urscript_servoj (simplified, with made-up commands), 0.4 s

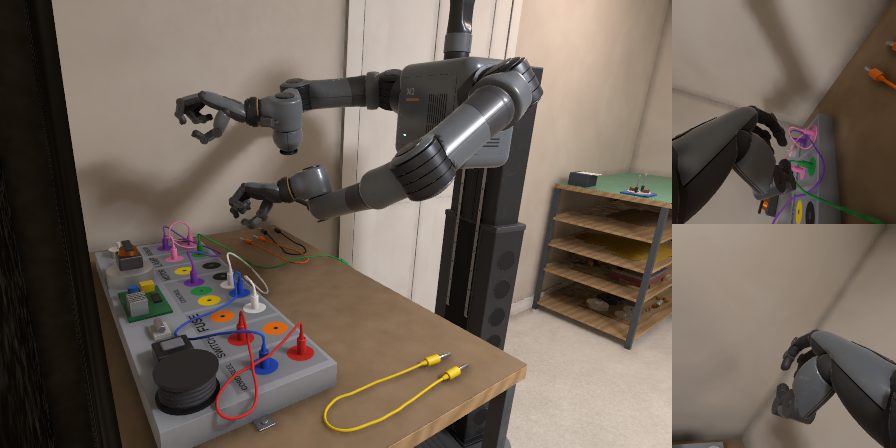R joints 74 49 -85 106 -4 -91 107, 683 -100 345, 72 -25 -65, 61 -23 76, 9, tips 18 28 108, 26 65 108, 6 44 75, -13 40 67. L joints 57 26 -90 92 -22 -53 66, 576 -129 122, 69 4 -72, -48 77 -41, 9, tips 17 -29 107, 26 -65 109, 6 -43 75, -13 -40 67. Torso joints 751. Base. Camera 762 864 408, -40 -87 -28, -91 41 4
right: servoj([1.2979, 0.8625, -1.4822, 1.8568, -0.0761, -1.5960, 1.8609])
right: rq_move(230)
right: set_thumb([0.018, 0.028, 0.108])
right: set_index([0.026, 0.065, 0.108])
right: set_middle([0.006, 0.044, 0.075])
right: set_ring([-0.013, 0.040, 0.067])
left: servoj([0.9959, 0.4614, -1.5713, 1.6142, -0.3838, -0.9282, 1.1527])
left: rq_move(231)
left: set_thumb([0.017, -0.029, 0.107])
left: set_index([0.026, -0.065, 0.109])
left: set_middle([0.006, -0.043, 0.075])
left: set_ring([-0.013, -0.040, 0.067])
set_torso([0.751])
set_base([0.000, 0.000, 0.0000])

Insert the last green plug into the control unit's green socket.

right: servoj([1.2967, 0.8618, -1.4831, 1.8556, -0.0773, -1.5959, 1.8625])
right: set_index([0.025, 0.065, 0.108])
right: set_ring([-0.013, 0.041, 0.067])
left: servoj([0.9136, 0.5118, -1.5336, 1.9411, -0.1533, -1.1994, 1.1129])
left: set_thumb([0.018, -0.028, 0.107])
left: set_index([0.025, -0.065, 0.109])
left: set_middle([0.006, -0.044, 0.075])
set_torso([0.752])
set_base([0.000, 0.000, 0.0003])
